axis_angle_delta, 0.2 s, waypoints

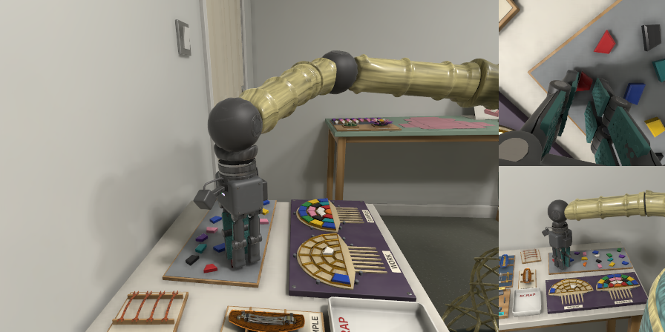R 787 270 32, 0 0 -100, 59 -81 0, 21. Camera 689 742 338, 16 -94 -29, -99 -15 -4

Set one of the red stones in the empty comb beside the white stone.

position: 0.0 0.0 -0.3; rotation: 0.74 -0.67 0.01 0.1
